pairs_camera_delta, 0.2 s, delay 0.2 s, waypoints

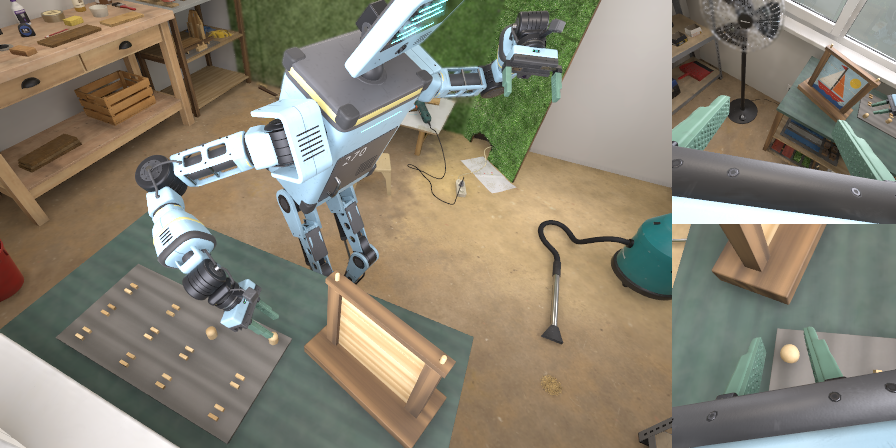R -165 252 914, 62 62 49, -15 70 -70, 42. L 490 -327 911, -13 95 -27, -99 -13 2, 110. Base. Camera 930, 3 -70 -71

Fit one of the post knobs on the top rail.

R: position x=-3 y=+0 z=+2 rotation rx=+0.1 ry=-0.3 rz=-0.1 | L: position x=+0 y=+0 z=+0 rotation rx=+0.1 ry=-0.1 rz=+0.0 | base forward=+0 left=+0 turn_left=+0.0
